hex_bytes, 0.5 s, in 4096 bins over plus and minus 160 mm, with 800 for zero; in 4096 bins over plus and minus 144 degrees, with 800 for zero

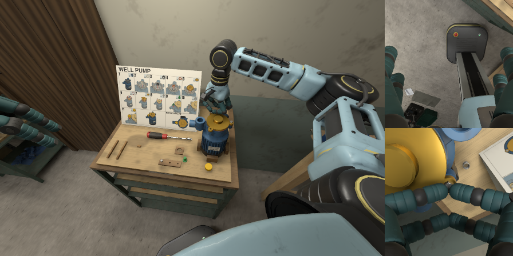R 91 384 427, 0 100 0, -75 0 66, 0, tips 19 -8 109, 19 8 109, -19 5 108, -19 -6 107. L -305 185 123, 0 100 0, 91 0 41, 112, tips 19 66 131, 19 -66 131, -19 -66 131, -19 66 131. Base. Head -24 49. Camera 1391, 0 75 66, 100 0 0

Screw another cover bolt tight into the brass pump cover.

82D7708028007FC9F7FFF800800800800800800800800800800800800800800800800800800000800800800800800800800800800800800800800800800800800
